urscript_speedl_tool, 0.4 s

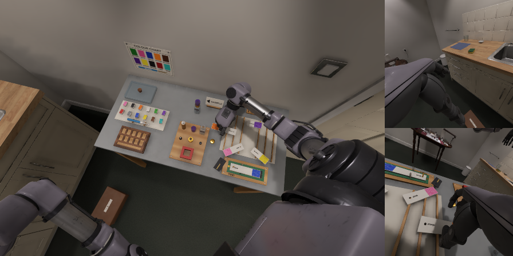R 175 835 322, 10 99 -9, -66 0 -75, 28, tips 15 17 109, 24 76 110, 5 44 74, -11 40 66, -27 37 59. L -525 552 -87, -38 91 18, 61 10 79, 96, tips 15 12 123, 26 -105 124, 5 -106 125, -16 -106 122, -40 -102 103. Base. Camera 887, 0 93 36, 100 0 0

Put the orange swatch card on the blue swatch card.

speedl(in_tool([-0.026, -0.013, 0.003, 0.05, -0.01, -0.38]), a=5) # right
rq_move(180) # right
set_thumb([0.000, 0.000, 0.000]) # right
set_index([0.000, 0.000, 0.000]) # right
set_middle([0.000, 0.000, 0.000]) # right
set_ring([0.000, 0.000, 0.000]) # right
set_little([0.000, 0.000, 0.000]) # right
speedl(in_tool([0.000, 0.000, 0.000, 0.00, 0.00, 0.00]), a=5) # left
rq_move(0) # left
set_thumb([0.000, 0.000, 0.000]) # left
set_index([0.000, 0.000, 0.000]) # left
set_middle([0.000, 0.000, 0.000]) # left
set_ring([0.000, 0.000, 0.000]) # left
set_little([0.000, 0.000, 0.000]) # left
set_base([0.000, 0.000, 0.000])
